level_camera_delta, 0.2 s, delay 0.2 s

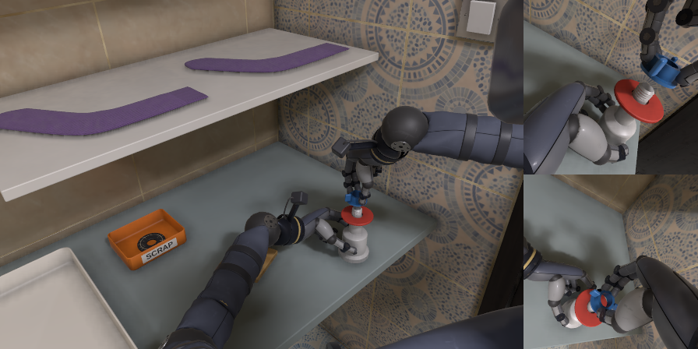R 173 506 706, 0 100 1, -25 -1 97, 22, tips 16 26 125, 25 64 125, 7 63 125, -10 43 56, -22 42 51. L 168 631 708, 84 49 -21, -24 -1 -97, 59, tips 15 -10 124, 24 -86 126, 6 -83 125, -10 -40 66, -21 -39 59. Base. Camera 674, -3 54 84, 100 5 0

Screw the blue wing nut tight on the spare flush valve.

R500501498499500500485t504532489i496480492m499487494r500500500l501499501 L501500500500500500489t500496500i500507500m500506500r499500500l500500500
